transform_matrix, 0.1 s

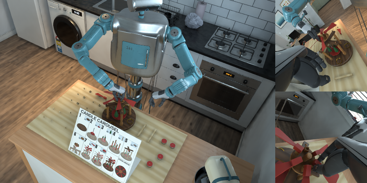R 469 -5 1138, 5 5 -100, -24 97 4, 2, tips 16 35 125, 16 58 126, 7 45 62. L 478 237 1180, 0 0 -100, -10 100 0, 21, tips 16 -29 125, 24 -64 125, 7 -65 126. Base. Camera 1481 278 2264, -70 -12 -70, -24 97 8
right matrix: -0.970 -0.240 0.048 0.469 -0.237 0.970 0.052 -0.005 -0.059 0.039 -0.998 1.138; gripper: 0.002; thumb: 0.016 0.035 0.125; index: 0.016 0.058 0.126; middle: 0.007 0.045 0.062
left matrix: -0.995 -0.098 0.000 0.478 -0.098 0.995 0.002 0.237 -0.001 0.002 -1.000 1.180; gripper: 0.021; thumb: 0.016 -0.029 0.125; index: 0.024 -0.064 0.125; middle: 0.007 -0.065 0.126
base: 0.000 0.000 0.000

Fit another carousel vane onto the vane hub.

right matrix: -0.970 -0.240 0.048 0.469 -0.238 0.970 0.051 -0.005 -0.059 0.038 -0.998 1.136; gripper: 0.000; thumb: 0.017 0.044 0.122; index: 0.017 0.049 0.123; middle: 0.007 0.045 0.063
left gripper: 0.020; thumb: 0.016 -0.028 0.124
